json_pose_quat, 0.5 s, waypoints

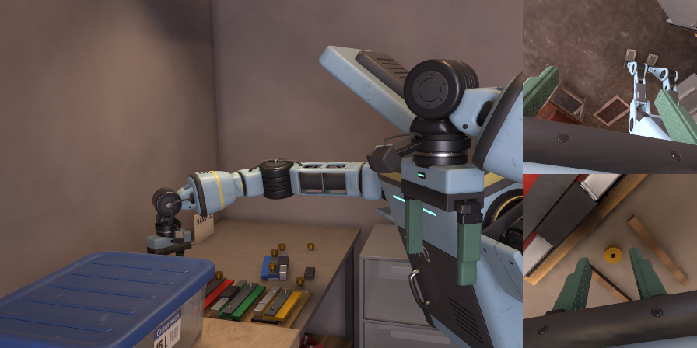R 618 -449 73, 0 0 -100, 88 48 0, 44. L 310 368 364, 0 1 -100, 0 -100 -1, 110. Base. Camera 653 941 589, -20 -96 -17, -98 21 -3
{"right": {"position": [0.618, -0.449, 0.073], "rotation": [0.001, 0.511, 0.860, 0.001], "gripper": 0.044}, "left": {"position": [0.310, 0.368, 0.364], "rotation": [0.003, -1.000, 0.000, 0.002], "gripper": 0.110}, "base": [0.000, 0.000, 0.000]}

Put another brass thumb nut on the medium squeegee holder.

{"right": {"position": [0.627, -0.464, 0.026], "rotation": [0.004, 0.510, 0.860, -0.002]}, "left": {"position": [0.311, 0.368, 0.364]}}
